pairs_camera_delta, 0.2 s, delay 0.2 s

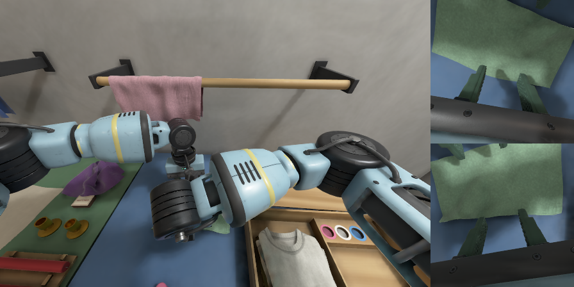R -66 220 400, -1 56 83, 99 -9 8, 49. L -86 154 487, 4 88 48, -99 9 -9, 49. Base. Head 0 38. Camera 481, 0 -79 -61

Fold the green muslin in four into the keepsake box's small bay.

R: position x=-9 y=+3 z=+14 rotation rx=+0.8 ry=+5.6 rz=+6.2 | L: position x=+10 y=+8 z=+7 rotation rx=-1.1 ry=+5.8 rz=+5.7 | base forward=+0 left=+0 turn_left=+0.0 | head pan=+0.0 tilt=+0.1
